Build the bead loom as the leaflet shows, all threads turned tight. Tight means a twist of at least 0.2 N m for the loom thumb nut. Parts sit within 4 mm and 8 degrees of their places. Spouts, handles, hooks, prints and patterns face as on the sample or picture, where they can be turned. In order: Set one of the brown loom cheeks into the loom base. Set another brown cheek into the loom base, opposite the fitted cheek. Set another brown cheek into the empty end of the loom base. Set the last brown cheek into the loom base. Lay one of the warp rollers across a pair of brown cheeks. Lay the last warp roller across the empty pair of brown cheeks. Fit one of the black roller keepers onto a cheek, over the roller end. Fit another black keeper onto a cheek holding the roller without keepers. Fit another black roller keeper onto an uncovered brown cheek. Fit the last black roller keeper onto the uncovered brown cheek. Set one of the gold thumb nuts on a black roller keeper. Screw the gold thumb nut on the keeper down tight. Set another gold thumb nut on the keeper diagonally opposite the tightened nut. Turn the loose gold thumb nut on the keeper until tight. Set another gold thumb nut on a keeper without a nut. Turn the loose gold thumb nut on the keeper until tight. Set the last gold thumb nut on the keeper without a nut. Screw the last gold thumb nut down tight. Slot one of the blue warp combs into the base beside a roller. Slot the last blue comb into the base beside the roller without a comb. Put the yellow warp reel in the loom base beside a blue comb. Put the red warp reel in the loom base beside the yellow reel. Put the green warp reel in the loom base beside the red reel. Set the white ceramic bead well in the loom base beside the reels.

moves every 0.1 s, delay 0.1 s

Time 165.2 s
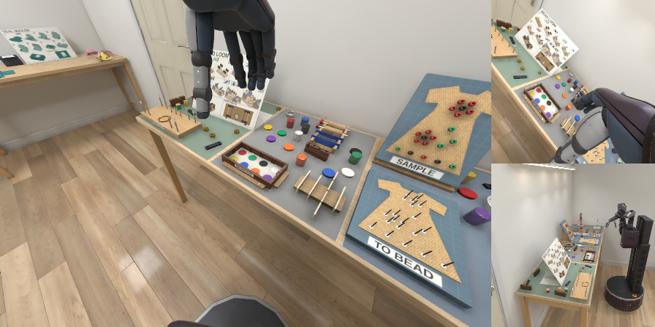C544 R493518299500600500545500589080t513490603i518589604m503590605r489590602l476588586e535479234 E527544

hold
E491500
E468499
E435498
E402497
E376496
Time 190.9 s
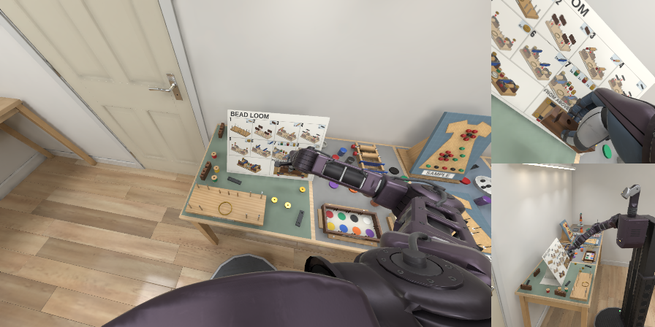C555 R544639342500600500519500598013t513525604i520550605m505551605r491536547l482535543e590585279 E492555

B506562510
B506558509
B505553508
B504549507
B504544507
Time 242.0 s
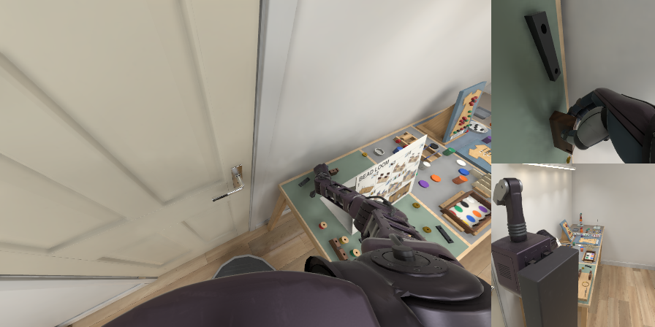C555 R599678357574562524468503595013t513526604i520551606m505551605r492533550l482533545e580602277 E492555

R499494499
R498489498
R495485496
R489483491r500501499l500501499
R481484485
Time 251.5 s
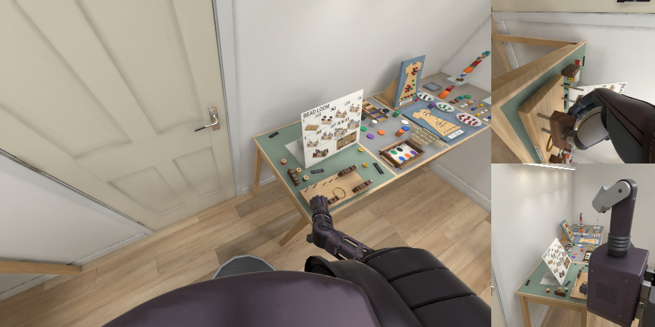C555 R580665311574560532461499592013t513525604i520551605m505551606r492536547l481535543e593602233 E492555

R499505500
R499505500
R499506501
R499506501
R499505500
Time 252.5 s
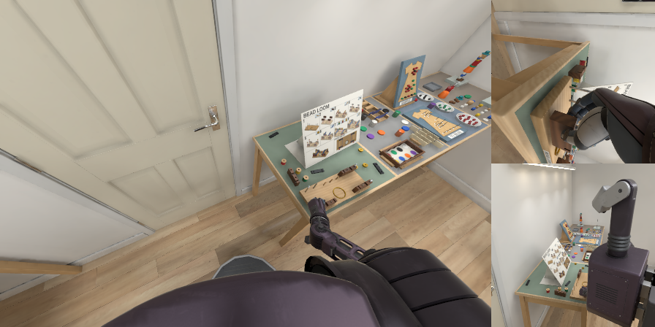C555 R580671311574560532461499592013t513525604i520551605m505551606r492536547l481535543e590605233 E492555

R499503500
R499502500m499491496
hold
R499501500
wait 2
Rt502509498i499496499m500495498
R499500500t501500500i500499500m500499500
R499499500t500498500i500502500m500502500
R500498500t500496500i500504500m500504500
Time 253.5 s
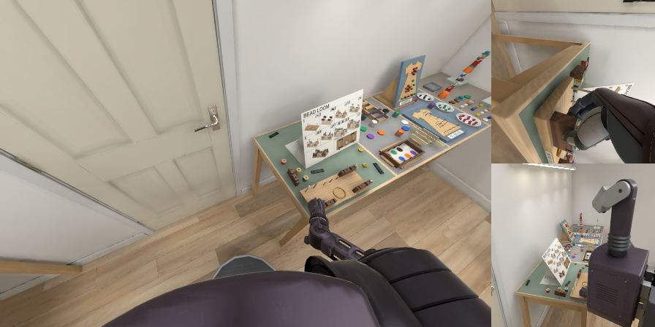C555 R580672311574560532461499592015t512524604i520551605m504552606r492536547l481535543e590605233 E492555

R500495501t500492500i500510500m500511500r500500501l500500501
R499490501t501493500m500510500r500497503l501497503
R499483500t501496500m501506499r500498505l500499503
R498476500r500499503l501499505
R494473504499499501500r500500502l500500504e515485506
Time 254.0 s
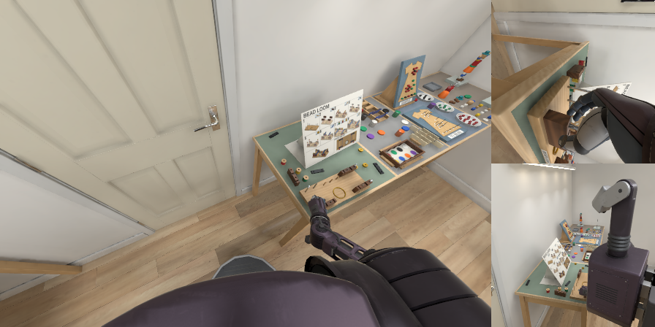C555 R580667311574560532461499592032t512517604i520561605m505562605r492534551l482534545e593602233 E492555

R487474507497499504500r500500502l500500502
R477480514494498508500l500500501
R467487519491497512500r500500502l500500501
R457493524489495515500r500500502
R453496527488495517500
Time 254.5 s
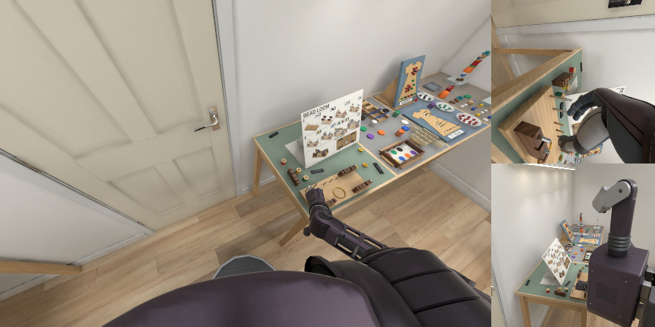C555 R569657317564571528458502591033t512516604i520562605m505562605r492534553l482533549e595600241 E492555

R450497529487494518500r500500502l501499501
R450498529487494519500
R451498529488493520500
R451498528489493520500
R451499527489493520500
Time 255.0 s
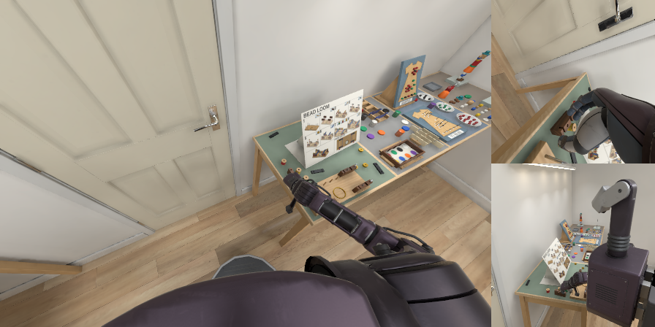C555 R544657331536592516447506584033t512516604i520562605m505562605r492534556l482533550e587605259 E492555

R452499527490493519500
R455499526491494518500
R461499523492495516500
R471499516494496513500
R481499510497497508500
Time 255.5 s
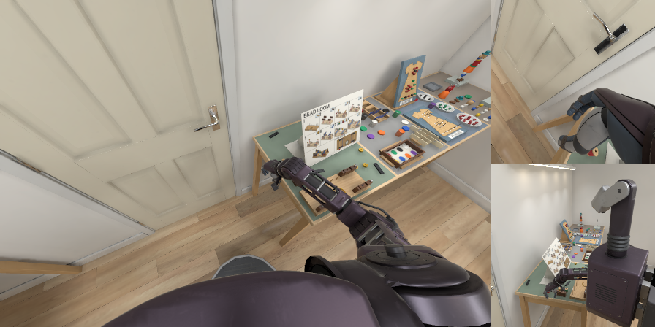C555 R522657343506600502437502578033t512516604i520562605m505562605r492534556l482532550e576607274 E492555

R490500504499498504500
hold
hold
hold
hold
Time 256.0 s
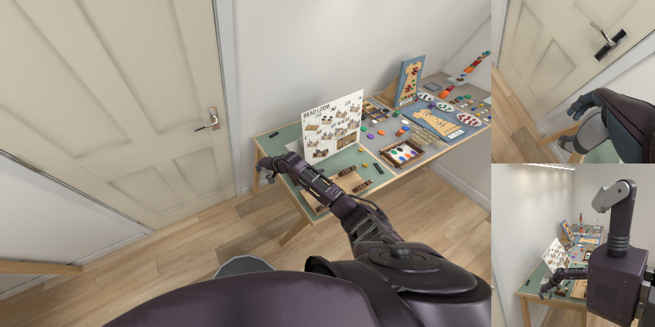C555 R518657345500600500435500576033t512516604i520562605m505562605r492534556l482532550e574607275 E492555

hold
R500499499
hold
hold
R499500499
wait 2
B499498501
B497494506
B494487513
B491479519
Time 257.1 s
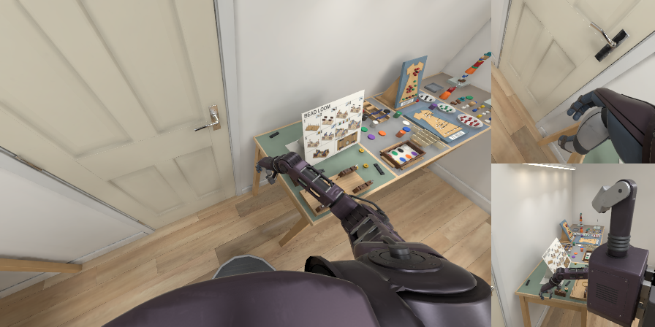C555 R519657345501600500435500576033t512516604i520562605m505562605r492534556l482532550e576607275 E492555

B487471525
B485465531
B482459537
B480454542
B479449546
